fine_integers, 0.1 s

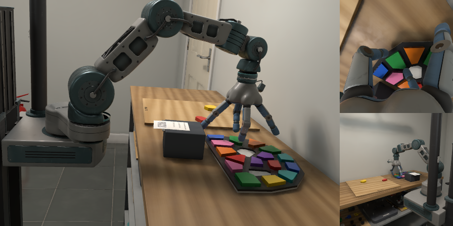R 587 -76 44, 0 0 -100, -14 -99 0, 62, tips 0 -41 157, 116 0 145, 0 41 157, -116 0 145. Base. Camera 187 -1038 359, 17 95 -26, 98 -15 9
58735,-7629,4417,-31299,2246,4,6240,0,-4066,15749,11589,0,14467,0,4074,15749,-11632,0,14466,0,0,0

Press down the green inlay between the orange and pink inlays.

58771,-4587,4508,-31319,2235,36,6340,0,-4115,15747,12289,0,13867,0,4063,15753,-12332,0,13866,7,0,1
